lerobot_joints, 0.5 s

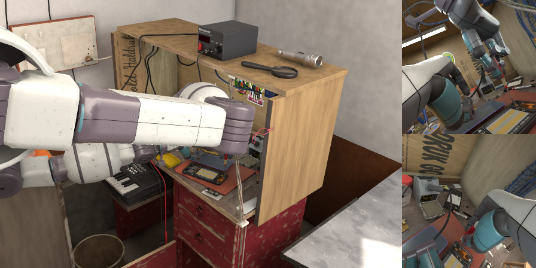R joints 89 14 -97 78 39 -94 122, 797 3 860, 8 -3 -100, 62 -78 7, 0, tips 22 44 153, 25 70 155, 9 56 79. L joints 25 15 -20 92 -18 -12 42, 793 101 828, 71 -25 -65, -67 5 -74, 0, tips 24 -45 133, 27 -72 135, 9 -54 93. Torso joints 524. Base. Camera -74 -853 1592, 58 66 -47, 76 -65 3
{"right_j1.pos": 89.2, "right_j2.pos": 14.0, "right_j3.pos": -97.4, "right_j4.pos": 77.8, "right_j5.pos": 38.8, "right_j6.pos": -94.4, "right_j7.pos": 122.2, "right_grip.pos": 0, "right_thumb_x.pos": 21.9, "right_thumb_y.pos": 43.8, "right_thumb_z.pos": 152.9, "right_index_x.pos": 24.6, "right_index_y.pos": 70.0, "right_index_z.pos": 154.9, "right_middle_x.pos": 8.8, "right_middle_y.pos": 55.7, "right_middle_z.pos": 78.8, "left_j1.pos": 25.0, "left_j2.pos": 14.7, "left_j3.pos": -19.8, "left_j4.pos": 92.1, "left_j5.pos": -18.3, "left_j6.pos": -11.5, "left_j7.pos": 42.5, "left_grip.pos": 0, "left_thumb_x.pos": 24.1, "left_thumb_y.pos": -45.0, "left_thumb_z.pos": 133.3, "left_index_x.pos": 26.9, "left_index_y.pos": -71.7, "left_index_z.pos": 135.5, "left_middle_x.pos": 8.6, "left_middle_y.pos": -54.3, "left_middle_z.pos": 92.9, "t1.pos": 523.8, "forward.pos": 0.0, "left.pos": 0.0, "turn_left.pos": 0.0}

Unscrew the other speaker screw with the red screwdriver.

{"right_j1.pos": 89.2, "right_j2.pos": 13.7, "right_j3.pos": -97.6, "right_j4.pos": 77.6, "right_j5.pos": 38.5, "right_j6.pos": -95.2, "right_j7.pos": 122.6, "right_grip.pos": 0, "right_thumb_x.pos": 24.4, "right_thumb_y.pos": 56.9, "right_thumb_z.pos": 148.8, "right_index_x.pos": 26.3, "right_index_y.pos": 55.8, "right_index_z.pos": 150.0, "right_middle_x.pos": 8.8, "right_middle_y.pos": 55.7, "right_middle_z.pos": 78.7, "left_j1.pos": 25.0, "left_j2.pos": 14.7, "left_j3.pos": -19.8, "left_j4.pos": 92.0, "left_j5.pos": -18.3, "left_j6.pos": -11.4, "left_j7.pos": 42.5, "left_grip.pos": 0, "left_thumb_x.pos": 23.7, "left_thumb_y.pos": -44.6, "left_thumb_z.pos": 133.5, "left_index_x.pos": 26.7, "left_index_y.pos": -71.9, "left_index_z.pos": 135.6, "left_middle_x.pos": 8.3, "left_middle_y.pos": -54.4, "left_middle_z.pos": 92.4, "t1.pos": 524.1, "forward.pos": -0.1, "left.pos": 0.0, "turn_left.pos": 0.0}
